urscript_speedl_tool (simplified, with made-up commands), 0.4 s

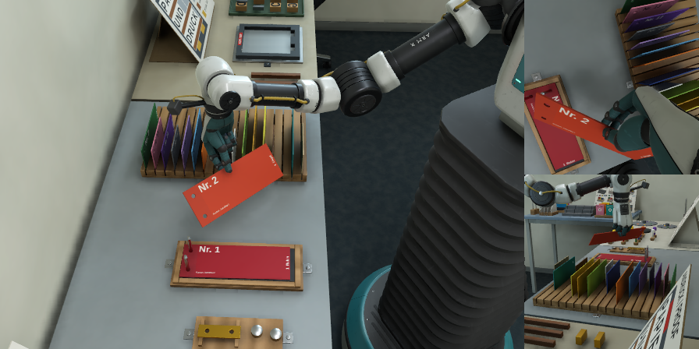R -84 872 820, 37 74 -57, -42 68 60, 0, tips 15 40 124, 24 52 125, 6 54 125, -10 42 56, -22 42 51. Base. Camera 1853, 0 74 68, 100 0 0

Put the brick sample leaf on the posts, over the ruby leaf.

speedl(in_tool([0.058, -0.050, 0.172, 0.93, 0.71, 0.63]), a=5)
rq_move(255)
set_thumb([0.000, 0.000, 0.000])
set_index([0.000, 0.000, 0.000])
set_middle([0.000, 0.000, 0.000])
set_ring([0.000, 0.000, 0.000])
set_little([0.000, 0.000, 0.000])
set_base([0.000, 0.000, 0.000])
